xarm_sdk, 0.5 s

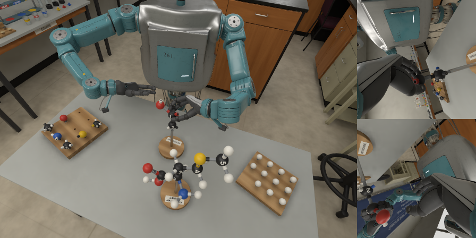R 388 -85 260, 22 96 19, -85 29 -45, 43, tips 15 18 125, 23 75 126, 7 76 126. L 485 26 248, 20 -79 -57, 95 30 -7, 28, tips 15 -25 124, 24 -68 126, 7 -68 125. Base. Camera 951 66 779, -64 -3 -77, -10 99 5
right.set_servo_cartesian([388.2, -85.3, 260.2, -67.3, 61.1, 6.9])
right.set_gripper_position(380)
right.move_thumb(15.3, 17.9, 124.8)
right.move_index(23.4, 75.4, 125.8)
right.move_middle(6.8, 76.3, 125.7)
left.set_servo_cartesian([484.6, 26.0, 247.9, -172.9, 54.8, 113.1])
left.set_gripper_position(251)
left.move_thumb(15.1, -24.9, 124.3)
left.move_index(23.6, -68.2, 125.7)
left.move_middle(6.5, -68.3, 125.1)
base.move(0.0, 0.0, 0.0)

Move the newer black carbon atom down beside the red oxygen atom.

right.set_servo_cartesian([388.2, -85.6, 260.2, -67.6, 61.2, 6.7])
right.set_gripper_position(381)
right.move_thumb(15.5, 18.0, 124.8)
right.move_index(23.3, 75.4, 125.8)
right.move_middle(6.8, 75.7, 125.6)
left.set_servo_cartesian([484.9, 25.4, 278.3, -169.7, 51.7, 117.7])
left.set_gripper_position(117)
left.move_thumb(16.1, -32.5, 122.5)
left.move_index(23.0, -62.2, 124.6)
left.move_middle(6.5, -64.5, 124.0)
base.move(-0.1, 0.1, 0.0)
